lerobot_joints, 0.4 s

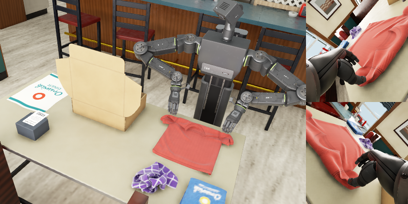R joints 63 67 -103 143 6 -63 80, 375 -155 74, 15 5 -99, 94 31 16, 46, tips 13 10 104, 17 68 105, 3 68 105, -10 69 102, -23 70 91. L joints 62 68 -102 144 6 -62 80, 373 161 73, 15 -5 -99, -94 31 -16, 46, tips 13 -10 104, 18 -68 105, 3 -68 105, -10 -69 102, -23 -70 92. Torso joints 726. Base. Camera 1634 165 1031, -77 -28 -58, -40 91 9
{"right_j1.pos": 63.0, "right_j2.pos": 66.6, "right_j3.pos": -102.7, "right_j4.pos": 143.5, "right_j5.pos": 6.0, "right_j6.pos": -62.8, "right_j7.pos": 80.4, "right_grip.pos": 57, "right_thumb_x.pos": 12.6, "right_thumb_y.pos": 10.2, "right_thumb_z.pos": 104.5, "right_index_x.pos": 17.5, "right_index_y.pos": 68.5, "right_index_z.pos": 105.2, "right_middle_x.pos": 3.5, "right_middle_y.pos": 68.5, "right_middle_z.pos": 104.9, "right_ring_x.pos": -10.4, "right_ring_y.pos": 68.7, "right_ring_z.pos": 102.1, "right_little_x.pos": -23.3, "right_little_y.pos": 70.4, "right_little_z.pos": 91.4, "left_j1.pos": 62.3, "left_j2.pos": 68.0, "left_j3.pos": -102.3, "left_j4.pos": 143.6, "left_j5.pos": 5.6, "left_j6.pos": -61.9, "left_j7.pos": 80.4, "left_grip.pos": 56, "left_thumb_x.pos": 12.7, "left_thumb_y.pos": -10.3, "left_thumb_z.pos": 104.5, "left_index_x.pos": 17.8, "left_index_y.pos": -68.5, "left_index_z.pos": 105.2, "left_middle_x.pos": 3.2, "left_middle_y.pos": -68.3, "left_middle_z.pos": 105.0, "left_ring_x.pos": -10.2, "left_ring_y.pos": -68.9, "left_ring_z.pos": 102.4, "left_little_x.pos": -22.7, "left_little_y.pos": -70.1, "left_little_z.pos": 91.9, "t1.pos": 726.1, "forward.pos": 0.0, "left.pos": 0.0, "turn_left.pos": 0.0}

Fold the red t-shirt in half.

{"right_j1.pos": 65.1, "right_j2.pos": 66.6, "right_j3.pos": -102.4, "right_j4.pos": 143.9, "right_j5.pos": 9.5, "right_j6.pos": -63.1, "right_j7.pos": 79.4, "right_grip.pos": 57, "right_thumb_x.pos": 12.8, "right_thumb_y.pos": 9.8, "right_thumb_z.pos": 103.9, "right_index_x.pos": 17.4, "right_index_y.pos": 68.3, "right_index_z.pos": 105.2, "right_middle_x.pos": 4.0, "right_middle_y.pos": 69.1, "right_middle_z.pos": 104.3, "right_ring_x.pos": -10.3, "right_ring_y.pos": 68.7, "right_ring_z.pos": 102.1, "right_little_x.pos": -22.8, "right_little_y.pos": 70.4, "right_little_z.pos": 92.2, "left_j1.pos": 63.3, "left_j2.pos": 68.2, "left_j3.pos": -102.0, "left_j4.pos": 144.0, "left_j5.pos": 7.7, "left_j6.pos": -62.0, "left_j7.pos": 79.5, "left_grip.pos": 56, "left_thumb_x.pos": 12.7, "left_thumb_y.pos": -9.9, "left_thumb_z.pos": 104.7, "left_index_x.pos": 17.8, "left_index_y.pos": -68.4, "left_index_z.pos": 105.2, "left_middle_x.pos": 3.2, "left_middle_y.pos": -69.1, "left_middle_z.pos": 104.4, "left_ring_x.pos": -10.2, "left_ring_y.pos": -68.9, "left_ring_z.pos": 102.4, "left_little_x.pos": -22.7, "left_little_y.pos": -70.2, "left_little_z.pos": 91.9, "t1.pos": 726.2, "forward.pos": 0.1, "left.pos": -0.1, "turn_left.pos": 0.0}
